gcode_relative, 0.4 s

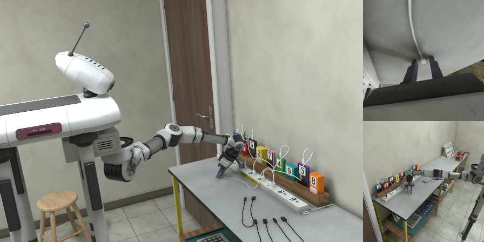R 808 295 15, -32 40 -86, -78 -62 0, 30. Base. Camera 29 -1390 822, 32 91 -26, 93 -35 -10

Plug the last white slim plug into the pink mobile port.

G91 G1 X0.0 Y0.0 Z0.0 A0.0 B0.0 C0.0 S0.0
